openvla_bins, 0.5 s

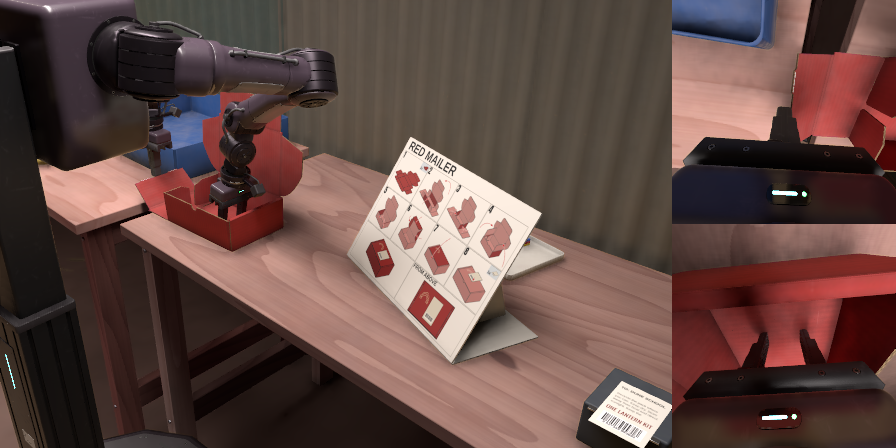R -256 -1 1572, -16 81 56, -66 34 -68, 44. L -484 -142 1732, -1 89 45, 75 31 -58, 0. Base. Camera 724, 1 -89 -45

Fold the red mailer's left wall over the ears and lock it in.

128 128 128 128 128 128 103 116 159 154 128 128 128 1 128 128 128
